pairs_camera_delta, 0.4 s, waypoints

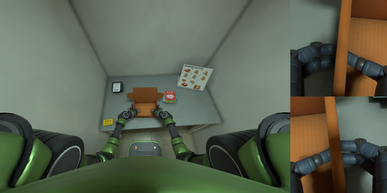R 122 132 1016, 6 -15 99, 100 1 -6, 3, tips 0 -12 128, 12 8 129, -12 8 130. L -117 132 1016, -5 -15 99, 100 -1 5, 6, tips 0 14 129, 12 -10 130, -12 -9 130. Base. Head 0 60. Camera 1744, 0 -50 -87

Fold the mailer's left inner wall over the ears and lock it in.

R: position x=-2 y=+1 z=+1 rotation rx=+0.8 ry=-0.1 rz=+0.0 grip=+5 thumb thumb_x=+0 thumb_y=-3 thumb_z=+0 index index_x=+0 index_y=+4 index_z=+0 middle middle_x=+0 middle_y=+3 middle_z=+0 | L: position x=+1 y=+1 z=+2 rotation rx=+0.9 ry=+0.0 rz=+0.1 grip=+5 thumb thumb_x=+0 thumb_y=+3 thumb_z=+0 index index_x=+0 index_y=-3 index_z=+0 middle middle_x=+0 middle_y=-3 middle_z=+0 | base forward=+0 left=+0 turn_left=+0.0
